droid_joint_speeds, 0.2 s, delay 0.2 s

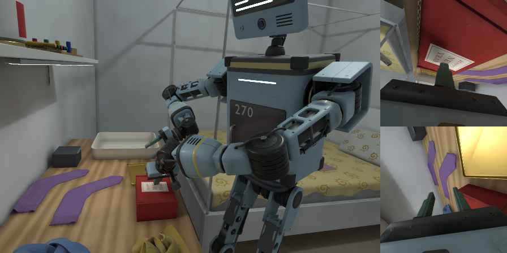R joints 58 69 -100 141 -15 -87 20, 356 -325 160, 81 -25 -52, -49 19 -85, 45. L joints 73 2 -93 71 89 -46 -38, 404 -170 93, -10 -61 -79, 99 -16 0, 0. Torso joints 513. Base. Camera 796 560 523, -57 -78 -24, -82 57 7

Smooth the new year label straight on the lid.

[-0.01, 0.00, 0.00, 0.00, -0.01, 0.00, 0.00, 0.59, -0.06, 0.06, -0.09, 0.14, -0.13, 0.10, 0.12, 1.00, 0.000, 0.000, 0.000, 0.00]
